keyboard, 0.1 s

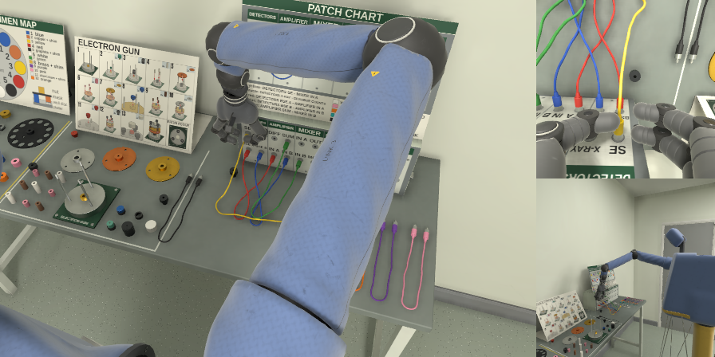R -78 862 900, 2 98 17, -96 -3 29, 14, tips 0 -19 159, 15 18 161, -15 18 161. Base. Camera 1843, 0 75 66, 100 0 0

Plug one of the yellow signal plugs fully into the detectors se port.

> r1 s7 z4
